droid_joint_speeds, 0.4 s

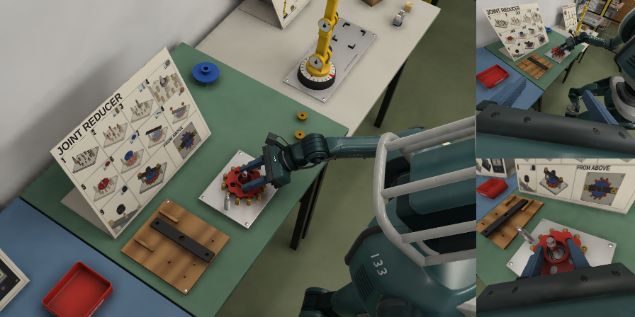R joints -20 44 3 128 -144 47 8, 429 -283 53, 76 25 -60, 32 -95 0, 46. L joints 23 61 12 114 -57 93 -42, 368 266 321, 13 -85 -51, -99 -13 -3, 110. Torso joints 380. Base. Camera 303 569 1363, 10 -57 -82, -97 -24 4

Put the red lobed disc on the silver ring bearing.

[0.00, -0.02, -0.02, -0.03, -0.01, -0.03, -0.02, 0.68, 0.00, 0.00, 0.00, 0.00, 0.00, 0.00, 0.00, 0.00, 0.000, 0.000, 0.000, 0.000]
